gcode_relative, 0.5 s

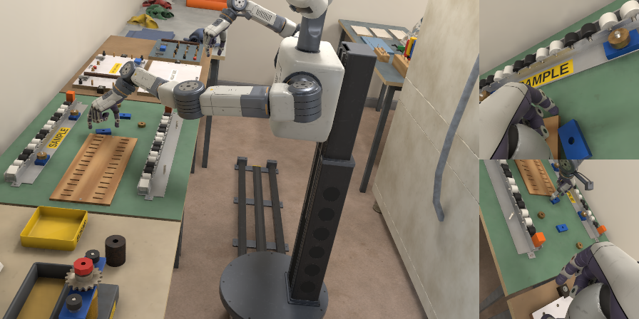R 355 -440 225, 0 0 -100, 77 64 0, 25, tips 15 19 124, 15 75 125, 6 43 74, -10 40 66, -21 39 59. L 713 -68 27, 0 0 -100, -93 -38 1, 53, tips 15 0 124, 15 -93 125, 6 -43 74, -10 -40 66, -21 -39 60. Base. Camera 301 1512 813, -5 -88 -48, -99 -1 12

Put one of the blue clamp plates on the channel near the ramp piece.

T2 G91 G1 X0.2 Y0.4 Z-8.6 A0.0 B0.0 C0.0 S48.0
T2 M100 (thumb) 0.0 -5.9 0.0
T2 M100 (index) -0.1 6.8 -0.6
